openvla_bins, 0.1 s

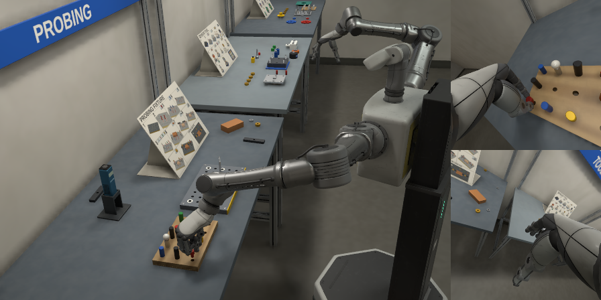R 483 -438 2186, 6 87 48, -81 -24 53, 104, tips 9 -10 133, 25 112 135, 7 113 135, -11 113 131. L -104 308 1397, 5 87 48, 85 -29 44, 4, tips 16 -35 134, 17 -63 135, 7 -47 76, -11 -43 67. Base. Camera 1000, -5 -87 -48

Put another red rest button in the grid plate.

128 128 128 128 128 128 255 128 128 128 128 128 128 128 128 128 128 128 128 129 113 134 128 128 128 0 128 128 128 128 128 128 128 128 127 128 128 127 128 128 128
